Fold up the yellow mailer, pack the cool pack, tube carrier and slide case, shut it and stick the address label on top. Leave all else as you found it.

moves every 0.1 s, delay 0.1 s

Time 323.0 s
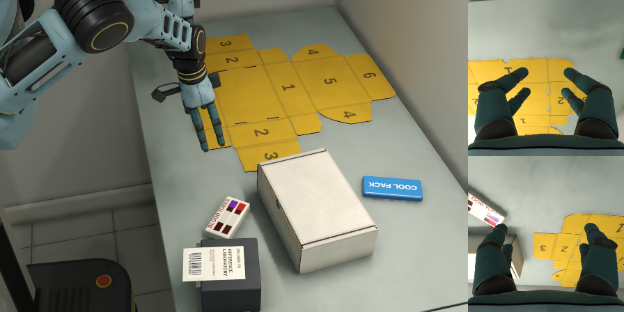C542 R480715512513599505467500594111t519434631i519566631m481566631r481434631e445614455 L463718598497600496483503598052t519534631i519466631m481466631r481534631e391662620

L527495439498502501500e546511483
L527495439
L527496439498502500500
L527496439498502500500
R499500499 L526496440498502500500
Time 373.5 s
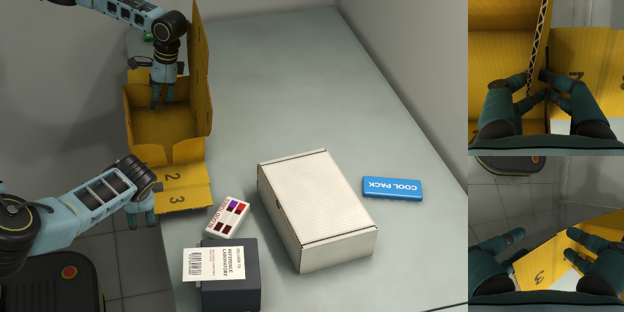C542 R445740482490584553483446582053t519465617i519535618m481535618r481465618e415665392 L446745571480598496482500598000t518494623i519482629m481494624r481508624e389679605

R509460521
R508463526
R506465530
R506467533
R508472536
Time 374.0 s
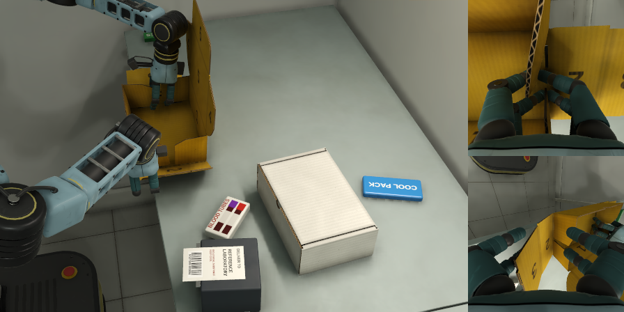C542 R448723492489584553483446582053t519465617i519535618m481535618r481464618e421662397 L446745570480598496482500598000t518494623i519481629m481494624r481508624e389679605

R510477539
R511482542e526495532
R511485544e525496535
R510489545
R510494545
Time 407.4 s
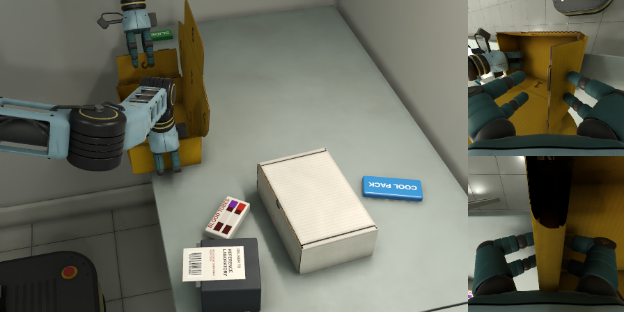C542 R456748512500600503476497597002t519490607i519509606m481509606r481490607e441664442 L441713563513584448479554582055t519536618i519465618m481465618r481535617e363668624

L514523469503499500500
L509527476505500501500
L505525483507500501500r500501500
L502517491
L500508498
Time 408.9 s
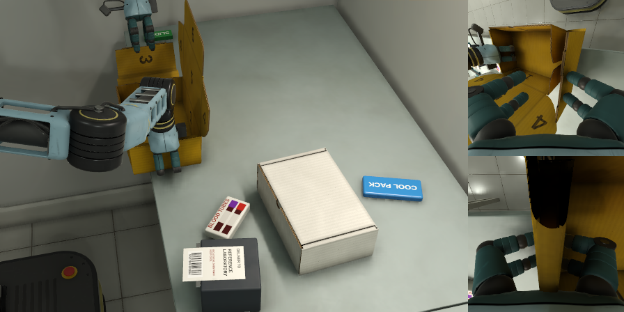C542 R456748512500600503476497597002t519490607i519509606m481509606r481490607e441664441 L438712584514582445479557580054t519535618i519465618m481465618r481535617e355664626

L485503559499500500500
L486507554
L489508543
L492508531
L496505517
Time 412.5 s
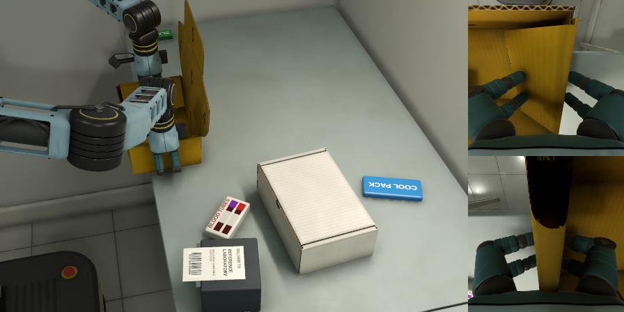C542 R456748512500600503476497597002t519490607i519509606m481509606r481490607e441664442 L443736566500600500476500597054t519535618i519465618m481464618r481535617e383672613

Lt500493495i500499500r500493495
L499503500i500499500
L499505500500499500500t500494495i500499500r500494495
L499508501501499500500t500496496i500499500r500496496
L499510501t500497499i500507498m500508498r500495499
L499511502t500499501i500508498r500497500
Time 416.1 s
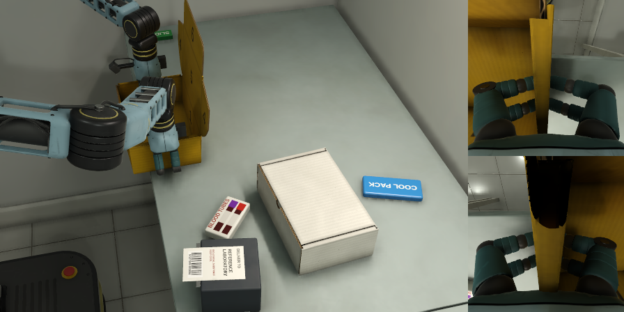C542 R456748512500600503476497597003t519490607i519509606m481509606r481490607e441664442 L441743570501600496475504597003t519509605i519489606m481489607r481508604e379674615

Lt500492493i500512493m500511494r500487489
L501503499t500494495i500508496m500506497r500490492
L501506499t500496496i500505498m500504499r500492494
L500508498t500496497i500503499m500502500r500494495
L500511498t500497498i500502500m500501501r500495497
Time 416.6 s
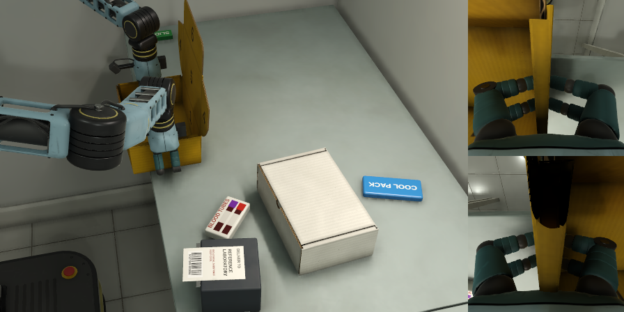C542 R456748512500600503476497597003t519490607i519509606m481509606r481490607e441664442 L441744570501600496475504597004t519509605i519489607m481489607r481508605e379674615

L500513498t500498498i500501500m500500501
L500515498t500500502i500503498m500503497r500498502
L500516498r500499503
L500514498
L500514498i500502499m500502499
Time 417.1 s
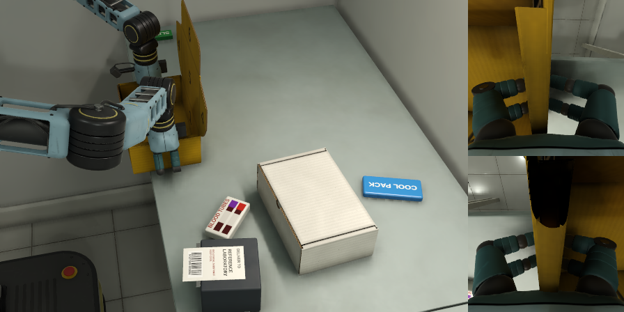C542 R456748512500600503476497597003t519490607i519509606m481509606r481490607e441664442 L441747571501600496475504597005t519510606i519488606m481488606r481509605e379676614

L500513498t500499499i500501500m500500501r500498499
Li500502500m500501500r500498501
L499512499t500499500
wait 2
R498503500t500507494i500489491m500489491r500512490 L499508499t500498499i500504498m500504498r500495498
R498498501500498501500t500506495i500490493m500490493r500511492 L498503500t500497498i500506496m500506496r500493496
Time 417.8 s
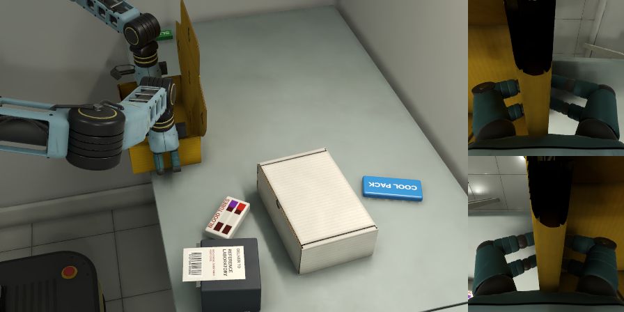C542 R456748512500600503476497597003t519490607i519509606m481509606r481490607e441664442 L441748570502600496475504597006t519510607i519488606m481488606r481509606e379676614

R498497501t500506496i500491494m500491494r500510493 L498499500t500496498i500507496m500507496
Rm500492494 L497496501
Rt500505496i500492493m500492494r500510493
R498498500m500493494 L498496500
Ri500492494r500509493
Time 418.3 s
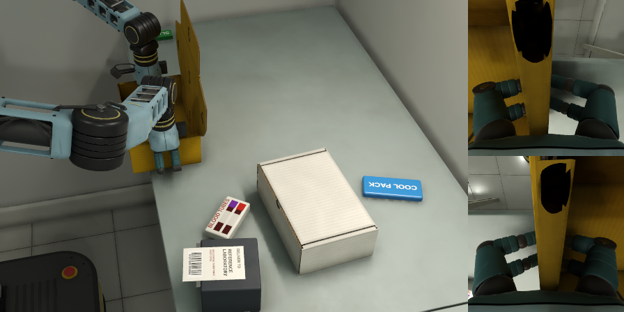C542 R456747513499600503475497597003t519489607i519509607m481509607r481489607e441663442 L441747571501600496475504597005t519509607i519489607m481488607r481509606e378676615

hold
L499500499
hold
Rt500505497m500493495
Rr500509494 L498500500
hold
L498500500i500507495
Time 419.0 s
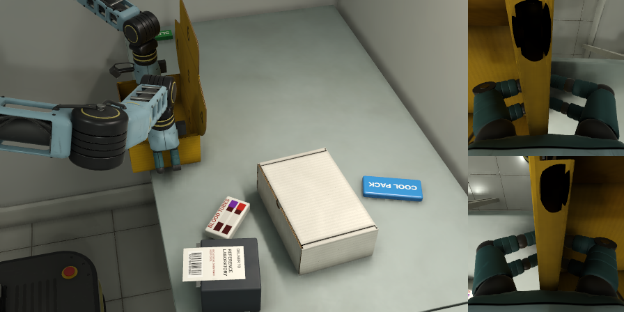C542 R456747513499600503474497597004t519489608i519510607m481510607r481489608e441663442 L441747571501600496475504597005t519509607i519489607m481488607r481509607e378676615

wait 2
B503499500
B513494500
L500500499 B527489500
B538484500
B542482500
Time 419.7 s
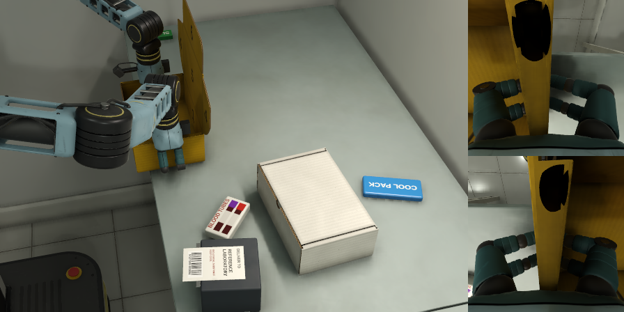C542 R460746512499600503474497597004t519489608i519510607m481510607r481489608e446663441 L445747570501600496475504597005t519509607i519489607m481488607r481509607e384676614

Lr500493495 B539483500
B530487500
R495498500500500499500 Lm500506495 B517493500
R495498500
hold
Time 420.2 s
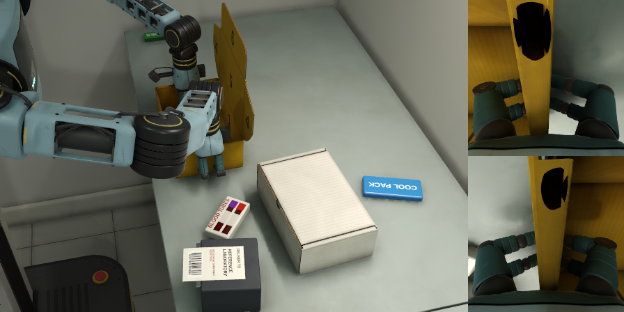C542 R481747509499600503474496597004t519489608i519510607m481510607r481489608e466663437 L466747567501600497475503597005t519509607i519489607m481488607r481509607e402675611

L498499500500500500500
hold
hold
hold
hold
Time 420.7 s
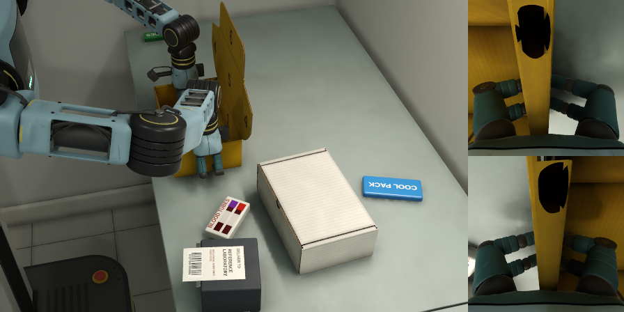C542 R480747509499600503475497597004t519489608i519510607m481510607r481489608e465663438 L465747567500600496474504597005t519509607i519489607m481488607r481509607e402676611

L498499500
hold
hold
hold
Rt500502498i500496497m500496497r500505497 Lt500499499i500504498m500503498r500497498
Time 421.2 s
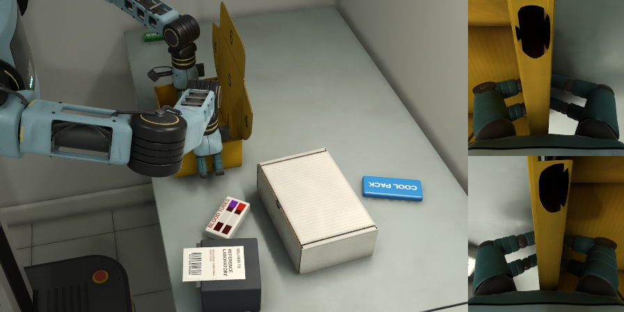C542 R480747509499600503475497597004t519489608i519510607m481510607r481489608e465663438 L465747567501600496474504597005t519509607i519489607m481488607r481509607e402676611

Rt500500499i500500499m500499500r500499500 Lt500501500i500501500m500501500r500501500
Rt500498500i500502500m500502500r500498500 Lt500502500i500498500m500498500r500502500
Rt500496500i500504500m500504500r500496500 Lt500504500i500496500m500496500r500504500
Rt500489500i500511500m500511500r500490500 Lt500511500i500489500m500489500r500511500
Rt500487501i500515501m500515501r500487501 Lt500513501i500486501m500487501r500514501
Rt500491501i500512501m500512501r500490501 Lt500510502i500490502m500491502r500511502
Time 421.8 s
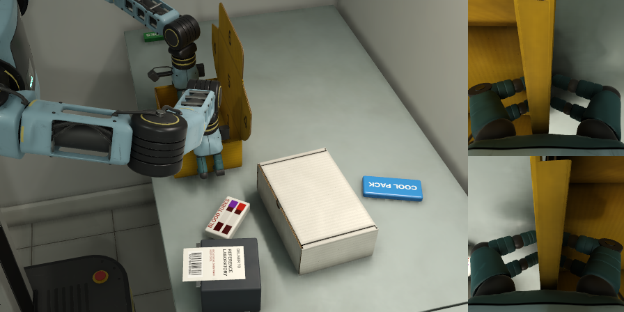C542 R480747509499600503474497597023t519479608i519519608m481519608r481481609e465663438 L465747567501600497475503597024t519519608i519480608m481480608r481518607e402676611

Ri500506501m500506501 Li500495501
Lt500502501i500499501
hold
R499494500i500500501 L499495499
R499485500 L499486499
R499473501 L498475500
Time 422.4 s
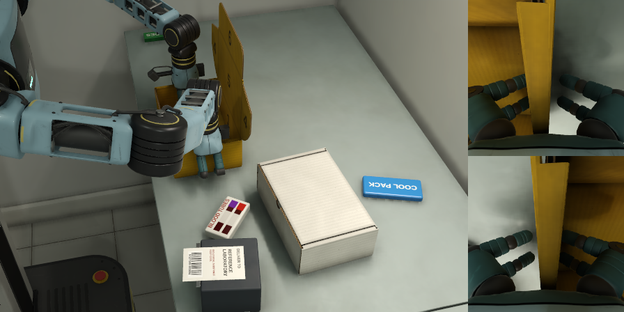C542 R480746509499600503474497597032t519476609i519525609m481525609r481475609e465663438 L465746567501600497475503597034t519525609i519475609m481475609r481524609e402676611

R498462501 L498464500
R498452501 L498455500
R498444501 L498447500
R502447490 L497448507
R508460472 L495456520
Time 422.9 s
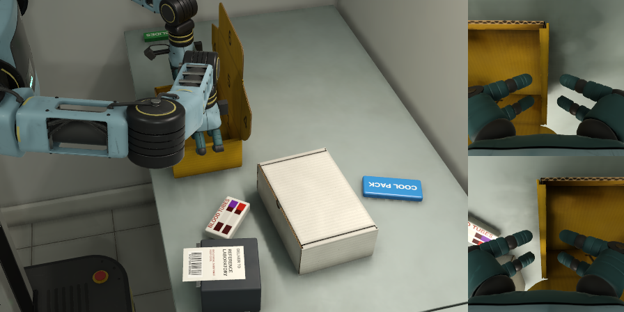C542 R480725509500600504474496597032t519476609i519524609m481525609r481475609e466653434 L464727568501600497475504597034t519525609i519475609m481475609r481524609e401669614

R514475454 L493468535
R518485444 L491478548
R519490439 L491486555
R519492437 L493491559
R519493438e481496458 L495493559
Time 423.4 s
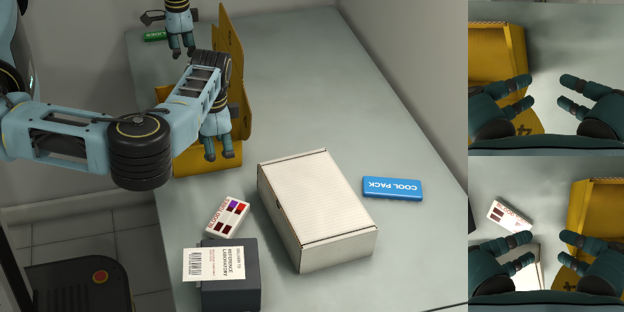C542 R486718489499600504474496597032t519476609i519524609m481525609r481475609e462650418 L461717585501600496475504597034t519525609i519475609m481475609r481524609e393664619

R519493440e480496462 L497494556
R516494449e482495470 L498494548
R512495460e486498478 L498495537e492493503
R507497473 L498497524
L499498512
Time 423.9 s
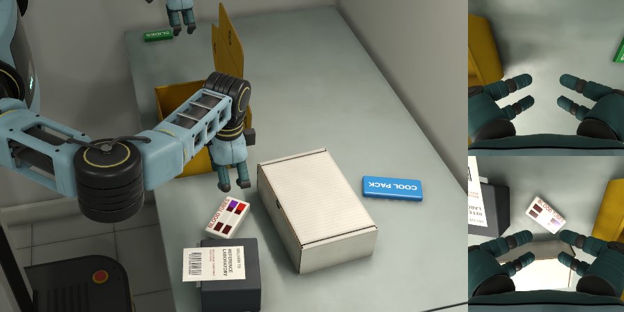C542 R494715466499600504474496597032t519476609i519524609m481525609r481475609e453648401 L460715608501600496475504597034t519525609i519475609m481475609r481524609e384660622

hold
R500500499
hold
L499499499
hold
hold
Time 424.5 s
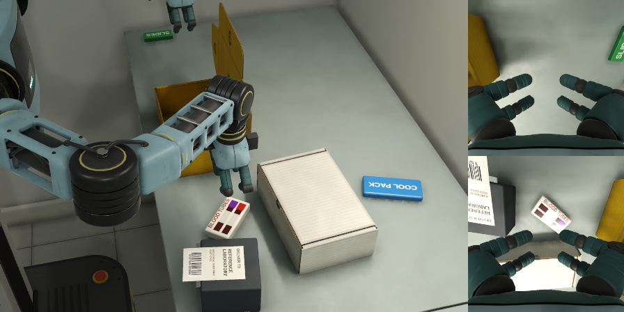C542 R494715465499600503474497597032t519476609i519524609m481525609r481475609e453648400 L460715609501600497475503597034t519525609i519475609m481475609r481524609e384660622

L499498499
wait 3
Rt500499501m500500501r500500501
Rt500495507i500505507m500505507r500495507
Rt500483517i500518517m500518517r500482517
Rt500470521i500533521m500532521r500468521
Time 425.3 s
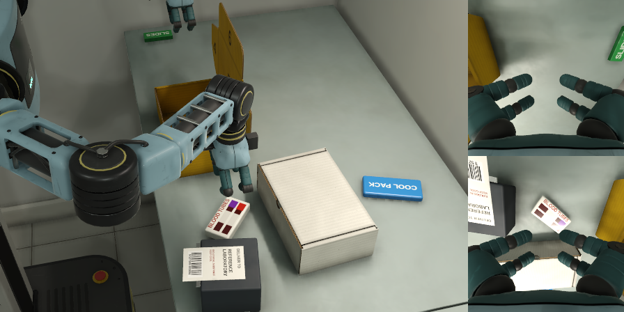C542 R494715465499600503474497597037t519473613i519527612m481527612r481473613e453648400 L460714609501600497475503597034t519525609i519475609m481475609r481524609e384660622

Rt500466515i500533516m500532516r500468516
Rt500477506i500527507m500527507r500473507
Rt500488500
Rt500495500
Rt500497500
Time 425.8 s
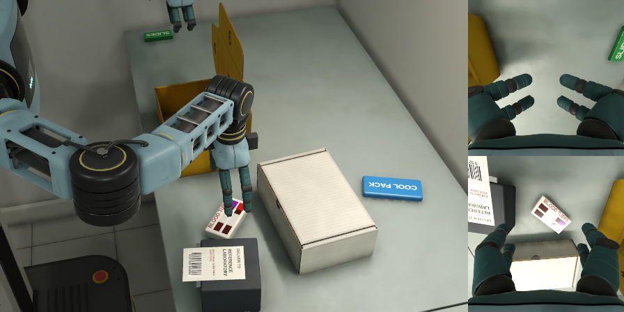C542 R494715465499600503474497597110t519437631i519564631m481564631r481437631e453648400 L460714609501600497475503597034t519525609i519475609m481475609r481524609e384660622

hold
B505499502
B514497506
B524495511
B533493515
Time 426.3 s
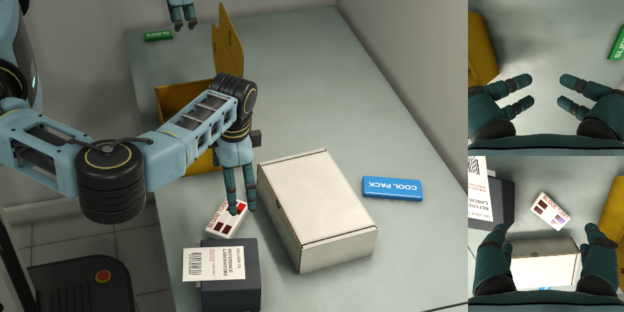C542 R498714467500600503473497596111t519434631i519566631m481566631r481434631e456648401 L462714610501600497473504596034t519525609i519475609m481475609r481524609e386660622

B541491518
B547490521
B551489523
B554488524
B555488525
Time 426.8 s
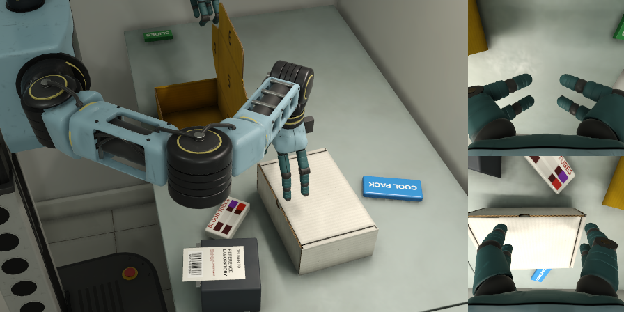C542 R524715478499600503466497594111t519434631i519566631m481566631r481434631e485648408 L478714618501600497466503594034t519525609i519475609m481475609r481524609e399660624

B554489525
B552490523
B547490521
B540491518
B532493514
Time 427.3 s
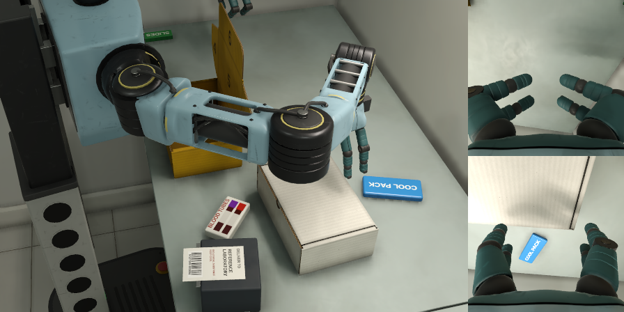C542 R555715494498600503458497591111t519434631i519566631m481566631r481434631e526648422 L496715629501600497458503591034t519525609i519475609m481475609r481524609e418660629

B523495510
B513497506
hold
hold
hold
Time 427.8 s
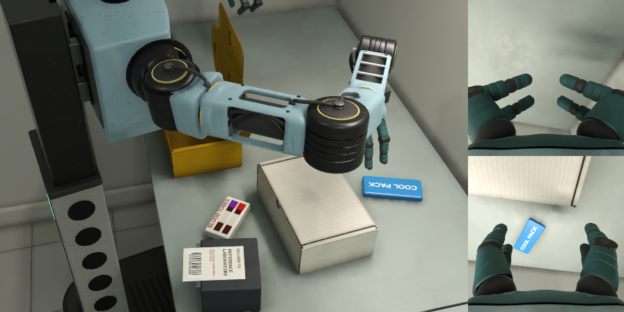C542 R562715498498600503456497590111t519434631i519566631m481566631r481434631e534648426 L500714632501600497456503590034t519525609i519475609m481475609r481524609e422659630

hold
hold
hold
hold
hold
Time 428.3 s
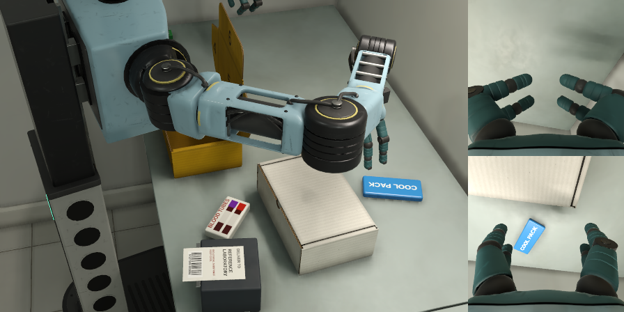C542 R562715498498600503456497590111t519434631i519566631m481566631r481434631e534648426 L500714632501600497456503590034t519525609i519475609m481475609r481524609e423660630

hold
hold
hold
R507504498500503500500t500510500i500490500m500490500r500510500
R515510496500508500500t500512500i500488500m500487500r500512500
R527518494499519499500t500511500i500488500m500488500r500512500
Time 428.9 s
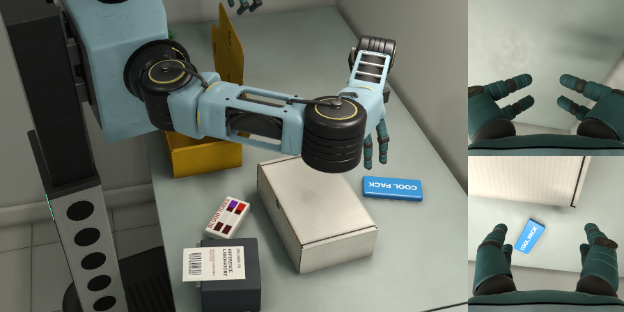C542 R562715498498600503457497590111t519436632i519565631m481565631r481435631e534649426 L500714632501600497456503590034t519525609i519475609m481475609r481524609e423660630

R536524493498529499500t500510500i500489500m500489500r500511500
R541527492498534499500t500501500i500497501m500497501r500503501
R542527492498534499500t500507500i500489501m500489501r500511501
R535522492498527499500t500503500i500497500m500496500r500504500
R526516494499518499500i500498499r500502499
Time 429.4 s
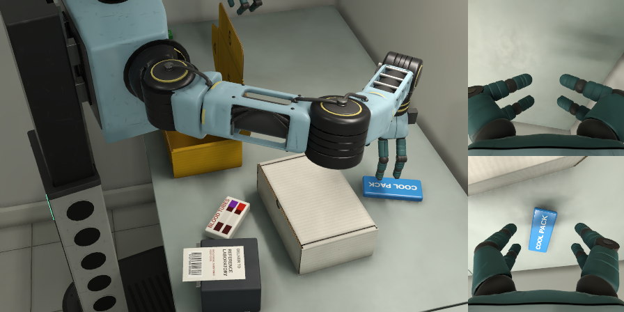C542 R577725495499600501494499600085t519449632i519551632m481550632r481449632e536652432 L500714632501600497456503590034t519525609i519475609m481475609r481524609e423660630

R514509496t500500499i500502499m500501499
R506504498500504499500t500507500i500491500m500491500r500509500
Rt500499500i500500499m500500499r500501500
Rt500506500i500490500m500490500r500511500
Rt500498500i500503500m500504500r500497500
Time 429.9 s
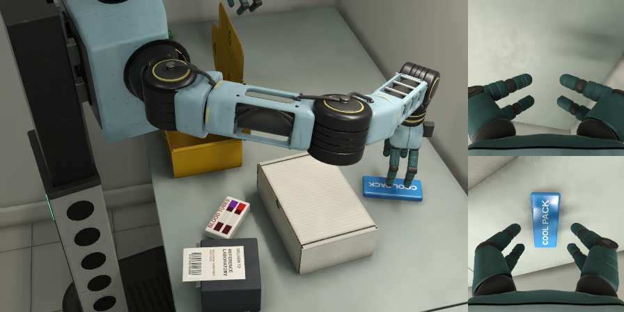C542 R584729494500600500510500599072t519455631i519544632m481543631r481456632e537655436 L500714632501600497456503590034t519525609i519475609m481475609r481524609e422660630

R499501499i500503500
R499508499
R499517499500501500500
R499527499
R499533499
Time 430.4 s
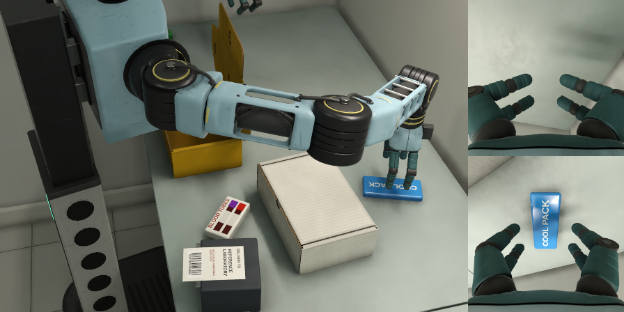C542 R584733494500600500511500599077t519453631i519547631m481546631r481454632e538657437 L500714632501600497456503590034t519525609i519475609m481475609r481524609e422660630

R499533499
R499527499
R499516499
hold
hold
